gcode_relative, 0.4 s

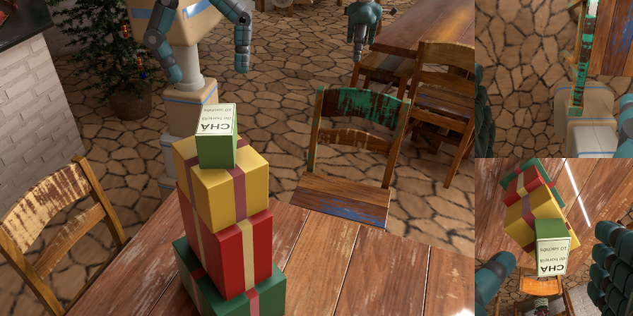R 428 -742 1373, 24 -19 -95, 93 31 18, 93, tips 0 -61 181, 43 58 184, 14 58 184, -14 58 184, -43 58 184. L 652 242 1028, 0 0 -100, 0 -100 0, 156, tips 0 97 180, 43 -93 183, 14 -93 183, -14 -93 183, -43 -93 183. Camera 675 -1293 1636, -27 74 -62, 95 31 -5

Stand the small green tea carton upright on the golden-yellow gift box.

T1 G91 G1 X-1.1 Y8.3 Z2.3 A0.0 B0.0 C0.0 S94.0
T2 G91 G1 X0.8 Y0.1 Z-0.6
